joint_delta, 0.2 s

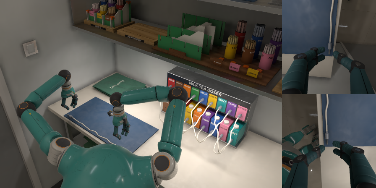R joints 148 41 -88 112 120 -81 122, 352 26 117, 0 -6 -100, 91 -42 3, 20, tips 0 -19 146, 12 17 146, -12 18 147. L joints 106 87 -63 83 95 -99 -5, 557 423 105, 5 4 -100, -88 47 -3, 19, tips 0 19 146, 12 -18 146, -12 -18 146. Torso joints 368. Base. Camera -630 -281 1060, 82 17 -55, 20 -98 0

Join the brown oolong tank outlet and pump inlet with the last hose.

R471477481507474531533499t500500500i500500500m500500500 L468505497519493534508501t500500500i500500500m500499500 B500500500
